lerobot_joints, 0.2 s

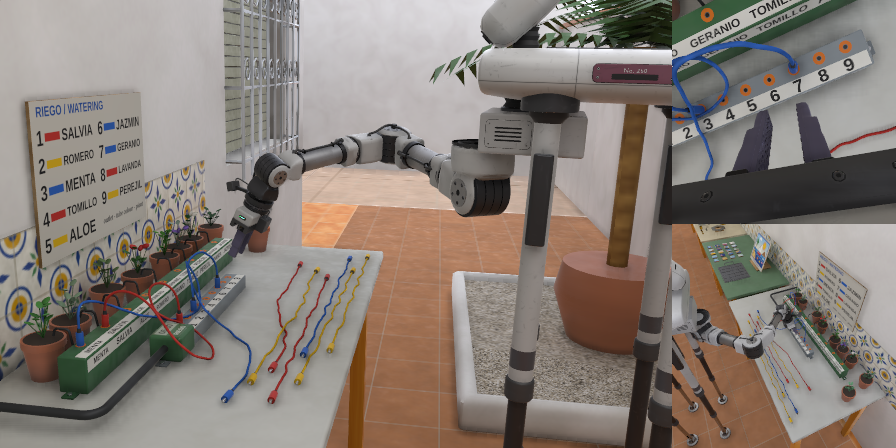R joints 50 100 -95 109 76 -71 64, 807 37 148, 42 -1 -91, -1 -100 0, 26. Torso joints 653. Base. Camera 89 1435 592, 31 -92 -23, -95 -32 2
{"j1.pos": 49.6, "j2.pos": 100.1, "j3.pos": -94.6, "j4.pos": 109.0, "j5.pos": 75.5, "j6.pos": -70.6, "j7.pos": 64.2, "grip.pos": 23, "t1.pos": 652.8, "forward.pos": 0.0, "left.pos": 0.0, "turn_left.pos": 0.0}

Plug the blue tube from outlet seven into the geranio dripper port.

{"j1.pos": 44.4, "j2.pos": 102.0, "j3.pos": -91.9, "j4.pos": 103.6, "j5.pos": 87.1, "j6.pos": -78.5, "j7.pos": 63.8, "grip.pos": 23, "t1.pos": 652.3, "forward.pos": 0.0, "left.pos": 0.0, "turn_left.pos": 0.0}
